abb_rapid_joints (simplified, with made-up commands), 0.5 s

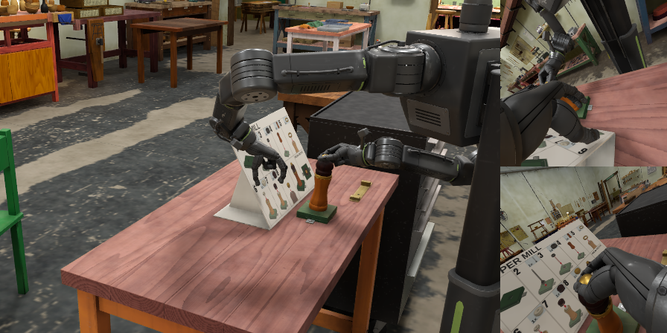R joints 1 9 -61 112 -53 -57 135, 402 104 177, 55 75 -38, 81 -59 1, 0, tips 15 30 102, 15 40 101, 5 39 52, -9 38 48, -18 35 43. L joints 89 66 -122 92 137 -66 -109, 384 300 152, -10 -8 -99, 38 92 -11, 50, tips 12 -8 105, 20 -70 105, 5 -71 105, -8 -34 56, -18 -33 51. Torso joints 874. Base. Camera -707 1139 690, 77 -54 -34, -57 -82 4
T_ROB_R: MoveAbsJ [0.9,8.7,-61.4,111.9,-52.6,-57.4,134.8], v10, fine, tool0;
T_ROB_R: g_MoveTo 0.0;
T_ROB_R: Set_thumb [15.2,30.0,102.0];
T_ROB_R: Set_index [15.1,39.9,101.2];
T_ROB_R: Set_middle [5.1,39.2,51.7];
T_ROB_R: Set_ring [-8.7,37.7,48.2];
T_ROB_R: Set_little [-18.0,34.8,42.7];
T_ROB_L: MoveAbsJ [89.1,66.0,-122.3,92.2,136.8,-66.4,-109.2], v10, fine, tool0;
T_ROB_L: g_MoveTo 49.7;
T_ROB_L: Set_thumb [12.5,-8.2,104.6];
T_ROB_L: Set_index [19.8,-70.5,105.4];
T_ROB_L: Set_middle [5.4,-70.6,105.1];
T_ROB_L: Set_ring [-8.3,-33.7,55.7];
T_ROB_L: Set_little [-18.0,-32.8,50.5];
Set_torso [874.0];
Set_base [0.0,0.0,0.0];

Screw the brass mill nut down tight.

T_ROB_R: MoveAbsJ [-2.7,-2.7,-62.5,103.1,-70.1,-72.2,145.2], v100, fine, tool0;
T_ROB_R: Set_thumb [19.2,63.9,81.0];
T_ROB_R: Set_index [20.1,18.9,87.2];
T_ROB_R: Set_middle [5.2,37.8,53.3];
T_ROB_R: Set_ring [-8.3,36.8,47.1];
T_ROB_R: Set_little [-17.6,34.3,43.6];
T_ROB_L: MoveAbsJ [89.2,66.0,-122.3,92.2,136.8,-66.4,-109.1], v10, fine, tool0;
T_ROB_L: g_MoveTo 50.2;
T_ROB_L: Set_thumb [12.7,-7.8,104.6];
T_ROB_L: Set_index [19.8,-69.8,105.5];
T_ROB_L: Set_middle [5.4,-70.7,105.0];
T_ROB_L: Set_ring [-8.4,-33.5,55.3];
T_ROB_L: Set_little [-17.8,-32.8,50.6];
